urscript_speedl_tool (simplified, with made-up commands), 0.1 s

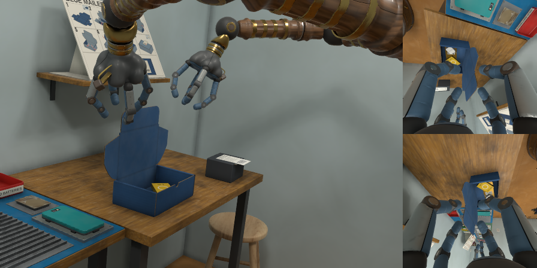R -27 203 1455, -40 88 -26, 13 -22 -97, 60, tips 0 -40 179, 39 0 179, 0 40 179, -40 0 179. L -194 203 1132, -2 88 48, -87 22 -45, 65, tips 0 42 179, 43 0 179, 0 -42 179, -42 0 179. Base. Camera 1309, 2 21 98, 99 -11 0

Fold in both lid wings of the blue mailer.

right: speedl(in_tool([-0.050, 0.011, 0.084, 0.00, 0.00, 0.00]), a=5)
right: rq_move(177)
right: set_thumb([0.000, 0.000, 0.000])
right: set_index([0.000, 0.000, 0.000])
right: set_middle([0.000, 0.000, 0.000])
right: set_ring([0.000, 0.000, 0.000])
left: speedl(in_tool([-0.053, -0.006, 0.086, 0.00, 0.00, 0.00]), a=5)
left: rq_move(178)
left: set_thumb([0.000, -0.040, -0.007])
left: set_index([-0.048, 0.000, -0.014])
left: set_middle([0.000, 0.045, -0.015])
left: set_ring([0.045, 0.000, -0.015])
set_base([0.000, 0.000, 0.00])
